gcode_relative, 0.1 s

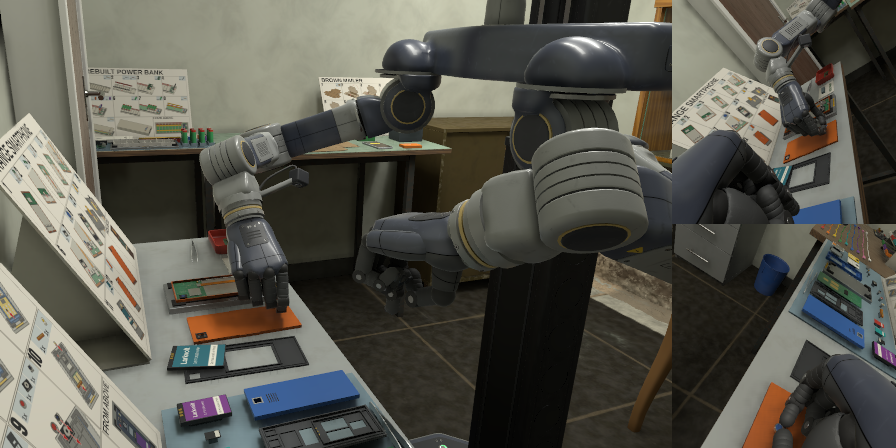R 414 43 11, -14 0 -99, -1 100 0, 0, tips 18 37 106, 19 55 108, 7 44 67, -10 41 60, -21 40 54. L 367 314 138, 12 -32 -94, -33 88 -34, 0, tips 21 -44 80, 17 -48 124, 6 -44 75, -10 -40 66, -22 -39 60. Base. Camera 611 757 380, -36 -88 -30, -93 36 3

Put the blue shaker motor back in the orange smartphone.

T1 G91 G1 X0.3 Y-1.9 Z6.6
